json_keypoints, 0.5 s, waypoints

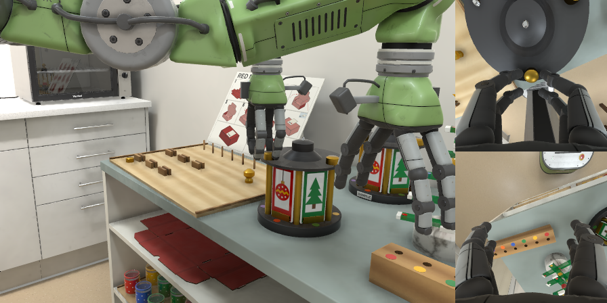R 484 -332 175, 0 0 -100, 0 100 0, 126, tips 18 -74 147, 18 74 147, -18 74 147, -18 -74 147. L 467 -4 157, 0 0 -100, -19 -98 0, 27, tips 18 22 147, 18 -21 146, -18 -21 146, -18 21 147. Base. Camera 135 -702 353, 33 91 -25, 94 -34 1
{"right": {"points": [484.0, -332.1, 295.5, 483.7, -405.1, 175.4, 483.7, -259.0, 175.5], "thumb": [18.4, -73.8, 146.7], "index": [18.4, 73.7, 146.7], "middle": [-18.4, 73.7, 146.7], "ring": [-18.4, -73.7, 146.7]}, "left": {"points": [467.4, -4.2, 277.2, 462.9, -27.2, 157.2, 471.9, 18.8, 157.2], "thumb": [18.1, 21.5, 147.1], "index": [18.4, -21.4, 146.4], "middle": [-18.4, -21.2, 146.4], "ring": [-18.4, 21.3, 146.5]}, "base": [0.0, 0.0, 0.000]}

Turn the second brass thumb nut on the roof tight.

{"right": {"points": [483.8, -331.9, 295.5, 483.6, -405.0, 175.6, 483.7, -258.9, 175.5]}, "left": {"points": [460.6, -3.1, 277.7, 456.4, -24.5, 157.7, 464.9, 18.4, 157.7], "thumb": [18.1, 17.5, 146.1], "index": [18.4, -19.4, 146.4], "middle": [-18.4, -19.2, 146.4], "ring": [-18.4, 18.3, 146.5]}, "base": [0.0, -0.1, 0.000]}
